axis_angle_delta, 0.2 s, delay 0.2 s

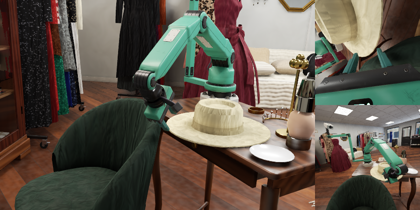R 427 155 50, -67 -24 -71, 66 24 -71, 55. Camera 1108 924 382, -61 -75 -27, -78 62 4

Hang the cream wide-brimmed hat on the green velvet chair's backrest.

position: -2.2 -0.7 -4.1; rotation: 0.02 -0.12 -0.99 0.1; gripper: 5.1
